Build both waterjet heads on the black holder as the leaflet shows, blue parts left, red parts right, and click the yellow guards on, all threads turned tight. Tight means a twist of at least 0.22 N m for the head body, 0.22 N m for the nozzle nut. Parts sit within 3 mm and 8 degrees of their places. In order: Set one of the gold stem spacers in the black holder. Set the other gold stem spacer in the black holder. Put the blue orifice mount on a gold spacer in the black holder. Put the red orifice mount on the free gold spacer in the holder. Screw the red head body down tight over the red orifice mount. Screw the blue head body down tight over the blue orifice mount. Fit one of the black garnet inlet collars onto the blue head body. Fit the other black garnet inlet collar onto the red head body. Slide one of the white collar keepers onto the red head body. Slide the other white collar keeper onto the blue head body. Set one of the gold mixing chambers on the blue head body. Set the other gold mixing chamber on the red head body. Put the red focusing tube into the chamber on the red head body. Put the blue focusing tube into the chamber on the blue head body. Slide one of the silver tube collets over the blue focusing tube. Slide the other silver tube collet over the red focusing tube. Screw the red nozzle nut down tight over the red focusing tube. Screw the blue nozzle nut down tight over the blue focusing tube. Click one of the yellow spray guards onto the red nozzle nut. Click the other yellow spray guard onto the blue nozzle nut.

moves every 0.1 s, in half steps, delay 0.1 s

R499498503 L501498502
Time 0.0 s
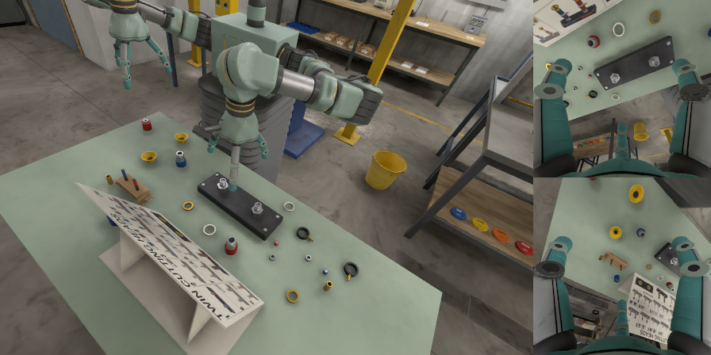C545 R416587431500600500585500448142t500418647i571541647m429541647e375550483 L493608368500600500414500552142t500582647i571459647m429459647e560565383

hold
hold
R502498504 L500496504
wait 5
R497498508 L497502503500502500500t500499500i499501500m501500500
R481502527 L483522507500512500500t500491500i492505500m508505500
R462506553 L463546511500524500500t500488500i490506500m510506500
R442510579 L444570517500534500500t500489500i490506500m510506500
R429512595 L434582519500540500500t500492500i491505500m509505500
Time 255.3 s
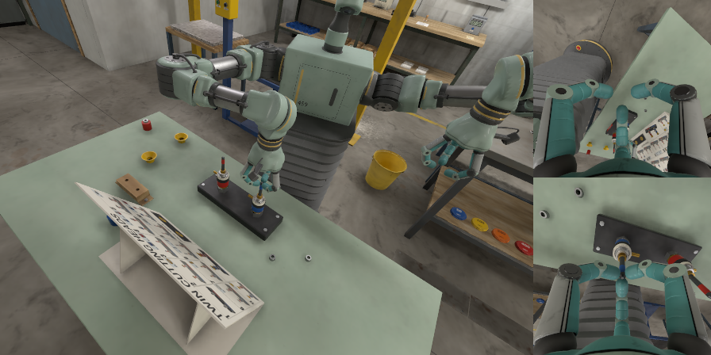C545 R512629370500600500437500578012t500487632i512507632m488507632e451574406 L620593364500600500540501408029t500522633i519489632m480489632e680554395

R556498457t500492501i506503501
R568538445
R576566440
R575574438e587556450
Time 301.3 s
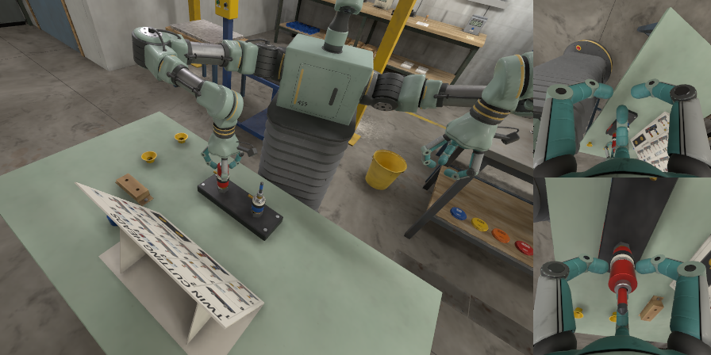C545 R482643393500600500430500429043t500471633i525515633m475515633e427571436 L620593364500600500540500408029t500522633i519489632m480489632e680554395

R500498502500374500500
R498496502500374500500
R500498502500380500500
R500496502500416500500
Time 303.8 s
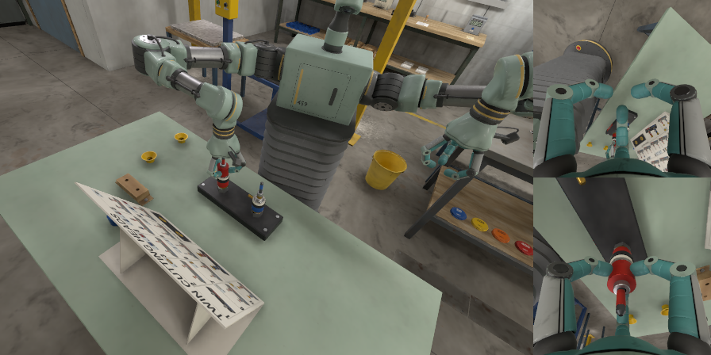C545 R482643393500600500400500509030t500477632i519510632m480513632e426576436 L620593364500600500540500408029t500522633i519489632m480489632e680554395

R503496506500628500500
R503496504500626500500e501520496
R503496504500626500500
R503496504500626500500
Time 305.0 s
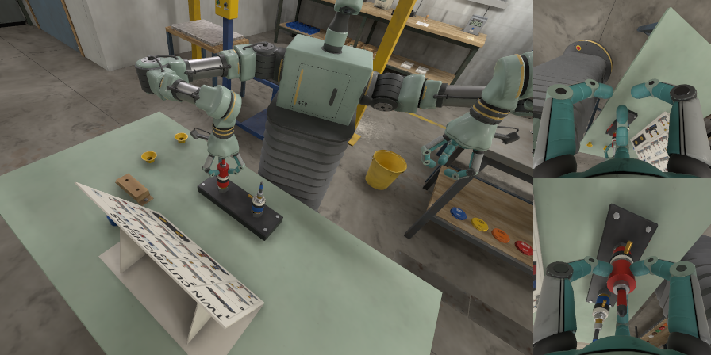C545 R481643393500600500579500561030t500477632i519509632m480513632e426591436 L620593364500600500540500408029t500522633i519489632m480489632e680554395

R502496502500628500500
R502496500500628500500
R500496500500626500500
R500496500500626500500
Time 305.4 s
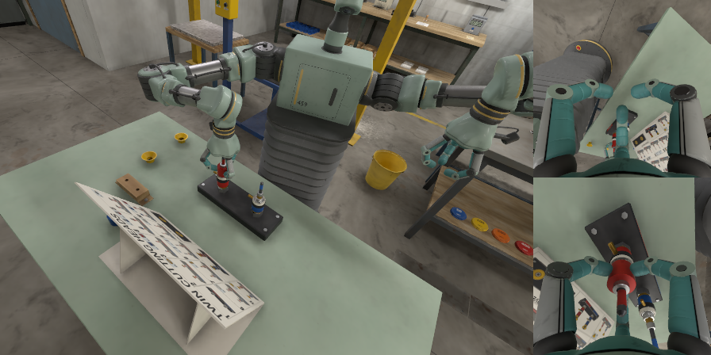C545 R482643393500600500599500487030t500477632i519509632m480513632e427597436 L620593364500600500540500408029t500522633i519489632m480489632e680554395

R500496500500626498500
R500496502500628498500t500514491i479492485m520486484
R500496502500620498500
R500496502500582500500
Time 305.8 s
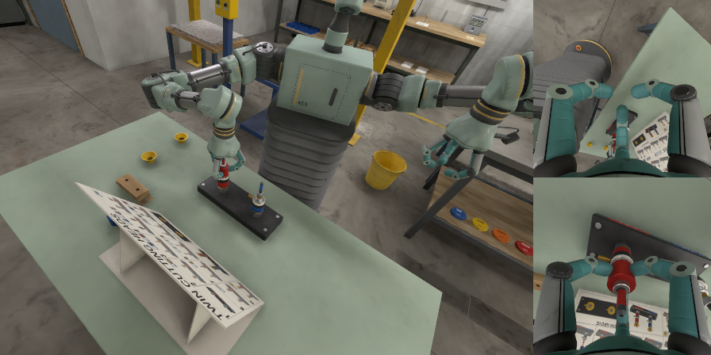C545 R482643393500600500560500420030t500477632i519510632m480513632e429603435 L620593364500600500540500408029t500522633i519489632m480489632e680554395

R498496502500540500500
hold
hold
hold
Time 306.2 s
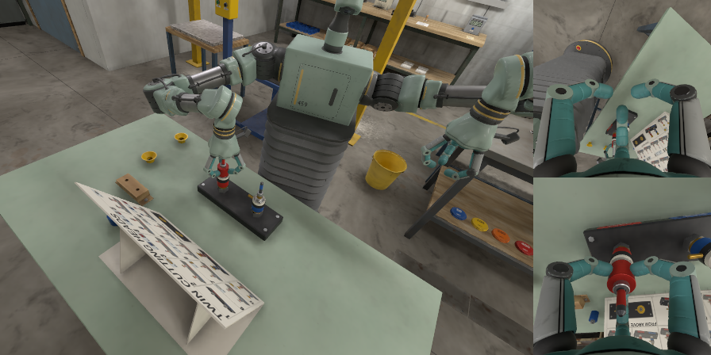C545 R482643393500600500527500404030t500477632i519510632m480513632e430606434 L620593364500600500540500408029t500522633i519489632m480489632e680554395

R498496502500498500500t500507496i488496493m511492493
R498496502500496500500t500499500i499500500m501500500
R498496502500494500500t500498500i501501500m499501500
R498498502500486498500t500497500i502501500m498502500
R498498502500452498500t500496500i503502500m497502500
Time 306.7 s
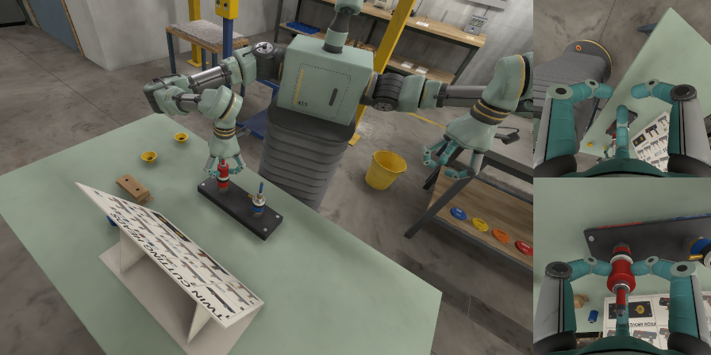C545 R482643393499600500529500404032t500475632i520510633m479513633e430605434 L620593364500600500540500408029t500522633i519489632m480489632e680554395

R499498504500412500500t500496500i505503500m496502500
R500498502498384500500i505504499m497501500
R501498504500374500500i503502500m498500500
R500498502500374500500
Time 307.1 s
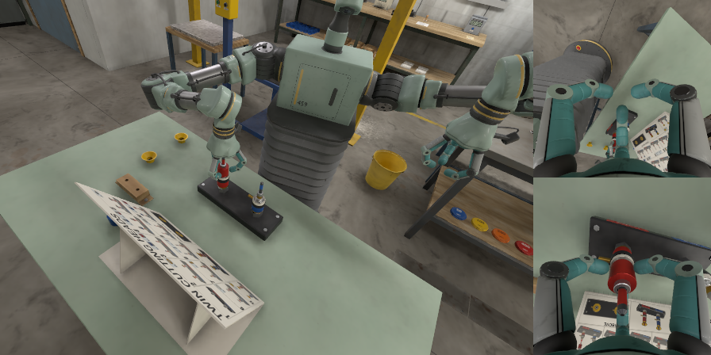C545 R482643393500600500568500426041t500471632i524513633m476515633e428602435 L620593364500600500540500408029t500522633i519489632m480489632e680554395

R500496502500374500500
R500498502500374500500
R500498502500374500500
R500498502500374500500
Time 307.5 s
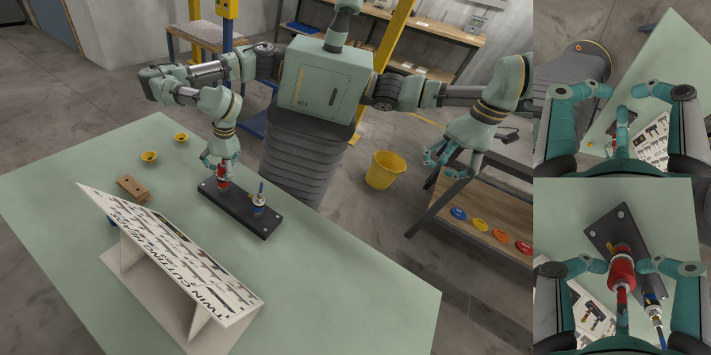C545 R482643393500600500600500497043t500471632i526514633m475515633e427595435 L620593364500600500540500408029t500522633i519489632m480489632e680554395

R498498502500374500500
R498498502500374500500
R499498504500374500500
R500496502500374500500
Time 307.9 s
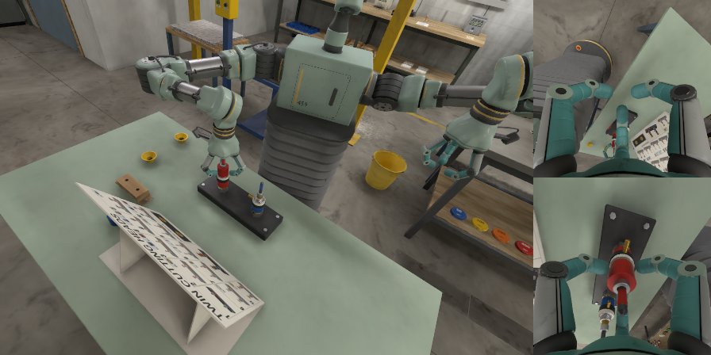C545 R482643393500600500572500569043t500471632i526514633m475515633e426590436 L620593364500600500540500408029t500522633i519489632m480489632e680554395

R500496502500372500500
R500498502500372500500
R500498502500374500500
R500498502500374500500
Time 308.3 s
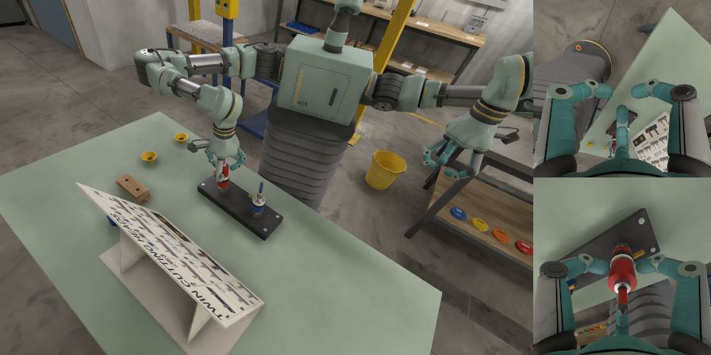C545 R482643393500600500511500599043t500471632i526514633m475515633e426584436 L620593364500600500540500408029t500522633i519489632m480489632e680554395

R500496502500374500500
R498498502500374500500
R499498504500374500500
R498498502500372500500
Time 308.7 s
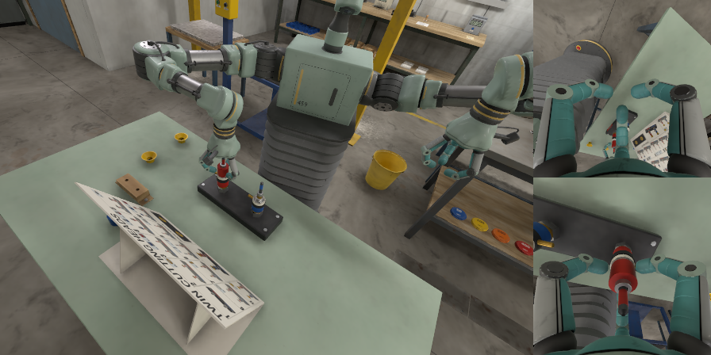C545 R482643393500600500430500571043t500471632i526514633m475515633e426579436 L620593364500600500540500408029t500522633i519489632m480489632e680554395

R500498502500372500500
R500498502500374500500
R500498502500374500500
R500498502500374500500
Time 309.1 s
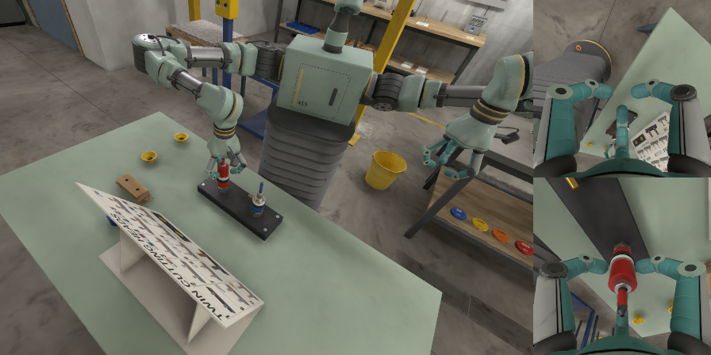C545 R482643393499600500400499500043t500471632i526514633m475515633e427575436 L620593364500600500540500408029t500522633i519489632m480489632e680554395

R500498502500374500500
R500496502500374500500
R498496502500372500500
R498498502500372500500
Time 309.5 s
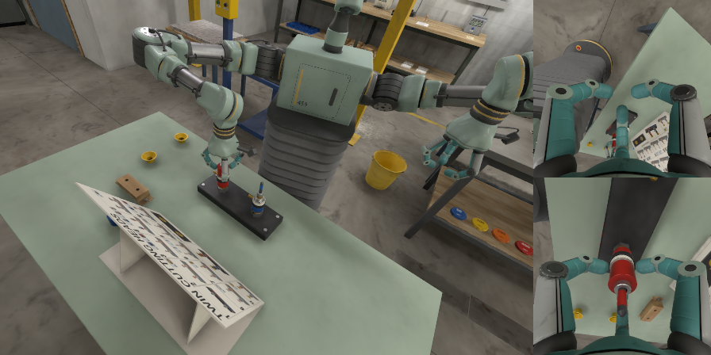C545 R482643393500600500430500429043t500471632i526514633m475515633e427571436 L620593364500600500540500408029t500522633i519489632m480489632e680554395

R501498504502374500500
R500498502500374500500
R500498502500382500500
R498498502500418500500
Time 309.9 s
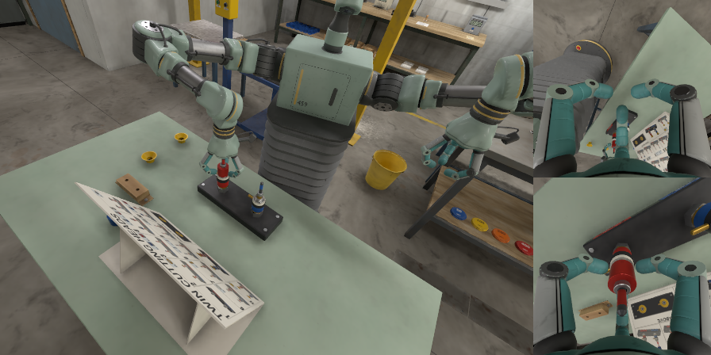C545 R482643393500600500502500400043t500471632i526514633m475515633e428567436 L620593364500600500540500408029t500522633i519489632m480489632e680554395

R498498502500460500500
R500498502500488500500
R500498502
hold
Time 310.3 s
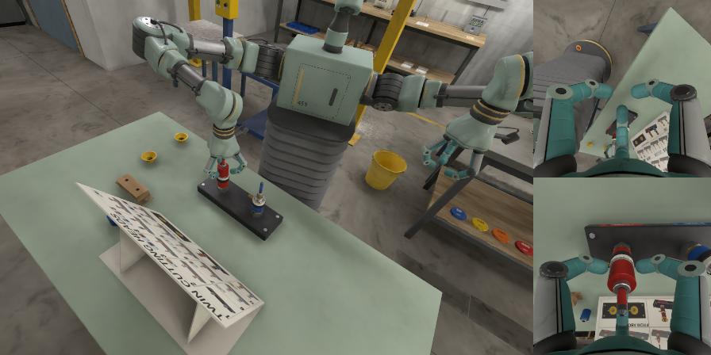C545 R482643393500600500537500407043t500471632i526514633m475515633e428565436 L620593364500600500540500408029t500522633i519489632m480489632e680554395

Rt500505501i496498500m503498500
R501498504500504500500t500506501i495498500m504497500
Ri495498500m504497500
R498498502500506500500t500504500i495498500m504497500
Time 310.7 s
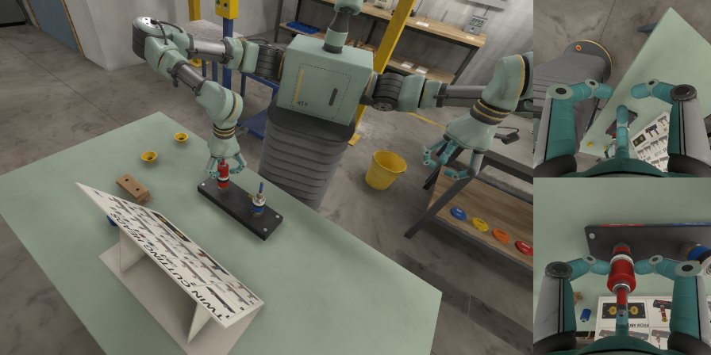C545 R482643393500600500537500407035t500475633i522513633m477513633e429565435 L620593364500600500540500408029t500522633i519489632m480489632e680554395

R498496502500514500500t500498500i495497500m500500499
R500498502500548500500
R500498502500588500500t500505496i492495495m508495495
R498498502500616500500t500511494i486493490m515491491
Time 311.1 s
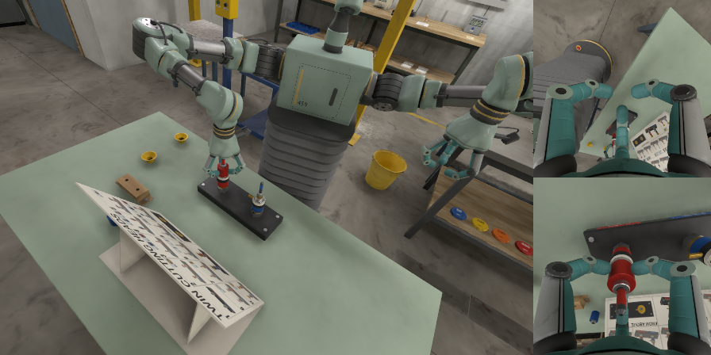C545 R482643393500600500520500402033t500474633i519510634m478514632e428566435 L620593364500600500540500408029t500522633i519489632m480489632e680554395

R496498503500626500500t500514493i483491487m519488488
R499498504498626500500t500513492i481491485m520487486
R499498504498626500500t500514491i479490483m521486484
R499498504500626500500
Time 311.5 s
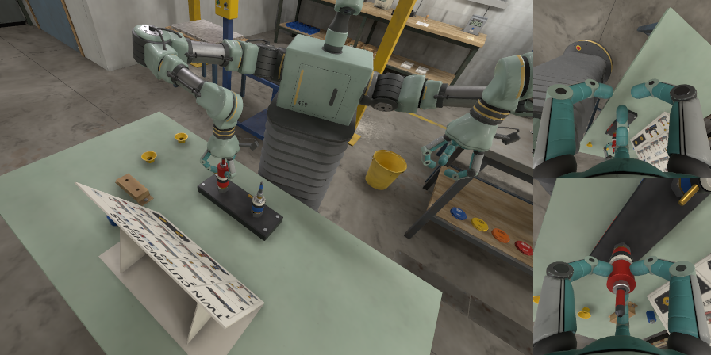C545 R482643393500600500446500416030t500477632i519509632m480513632e428570436 L620593364500600500540500408029t500522633i519489632m480489632e680554395

R499498506500628500500t500514492
R499498506500628500500
R501498506500628500500
R501498506500626500500e498520498
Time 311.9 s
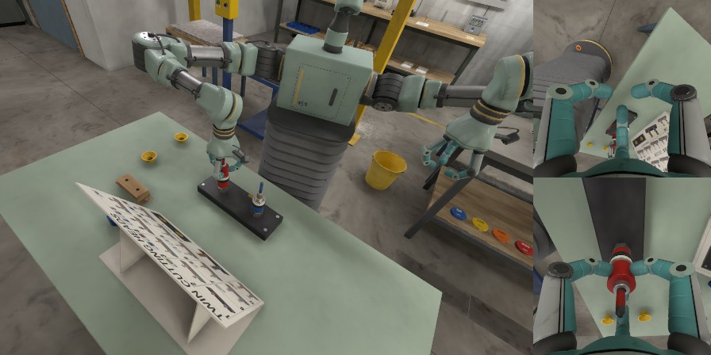C545 R482643393500600500402500480030t500477631i519509632m480514632e427574436 L620593364500600500540500408029t500522633i519489632m480489632e680554395

R501498506500626500500
R501498506500626500500
R503498506500626500500
R503498506500626500500
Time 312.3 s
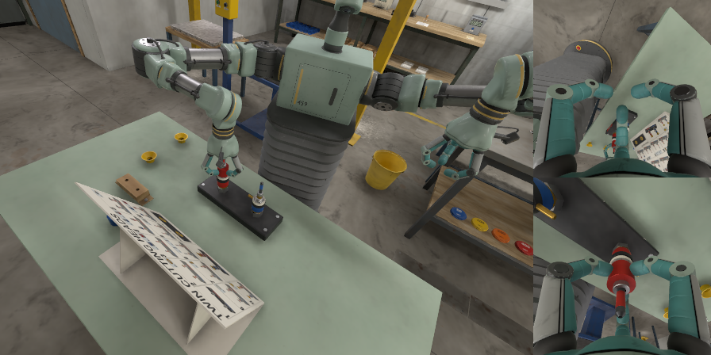C545 R481643393500600500417500556030t500477632i519509632m480513632e426578436 L620593364500600500540500408029t500522633i519489632m480489632e680553395

R503498506500626500500
R505498505500628500500
R505498503500628500500
R505498503500626500500
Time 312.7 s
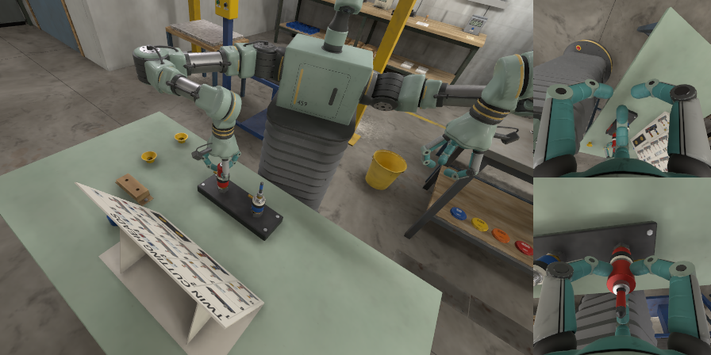C545 R481643393500600500482500598030t500477632i519509632m480513632e426583436 L620593364500600500540500408029t500522633i519489632m480489632e680554395

R505498503500626500500i478491483
R504498501500626500500
R504498501500626500500
R504498501500626500500
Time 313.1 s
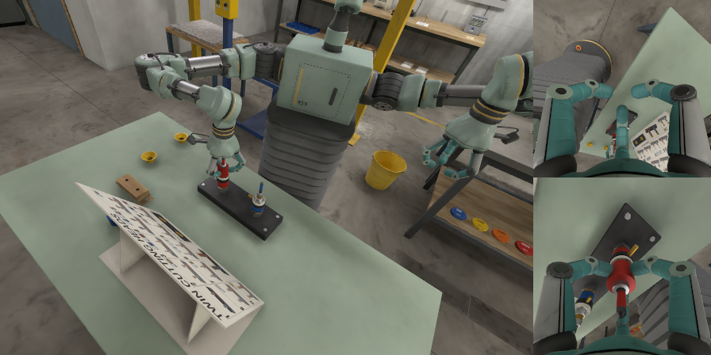C545 R481643393500600500557500582030t500477632i519509632m480513632e426588436 L620593364500600500540500408029t500522633i519489632m480489632e680554395

R502498502500626500500
R502498500500626500500
R502498500500626500500
R502498500500626500500
